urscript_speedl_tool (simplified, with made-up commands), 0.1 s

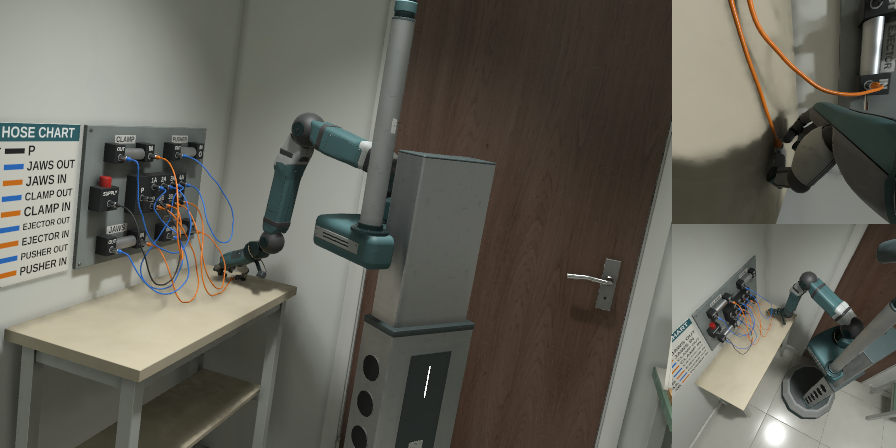R -251 599 2106, -4 78 62, -100 -7 2, 12, tips 17 28 107, 17 65 108, 6 43 74. Base. Camera 602, 3 18 98, 99 -15 0

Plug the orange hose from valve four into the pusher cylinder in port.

speedl(in_tool([0.000, 0.000, 0.000, 0.00, 0.00, 0.00]), a=5)
rq_move(223)
set_thumb([0.000, 0.000, 0.000])
set_index([0.000, 0.000, 0.000])
set_middle([0.000, 0.000, 0.000])
set_base([0.000, 0.000, 0.00])
